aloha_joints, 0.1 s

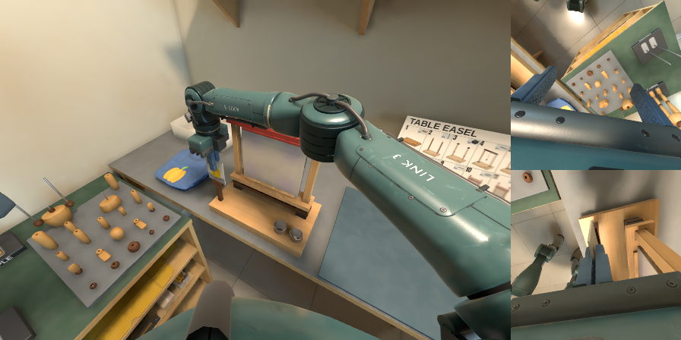R joints 93 -7 -101 40 -79 85 -3, 577 31 190, 0 0 -100, 76 -65 0, 2. L joints 126 73 -86 124 -57 115 -121, 290 300 400, 0 0 -100, 0 100 0, 110. Torso joints 392. Base. Camera 112 -14 567, 74 -13 -66, -17 -99 0
[2.200, 1.278, -1.492, 2.164, -0.999, 2.007, -2.116, 1.00, 1.626, -0.125, -1.763, 0.694, -1.385, 1.486, -0.054, 0.02, 0.392, 0.000, 0.000, 0.000]

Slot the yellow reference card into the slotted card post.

[2.200, 1.278, -1.492, 2.164, -0.999, 2.007, -2.116, 1.00, 1.611, -0.126, -1.769, 0.693, -1.391, 1.473, -0.054, 0.04, 0.392, 0.000, 0.000, 0.000]
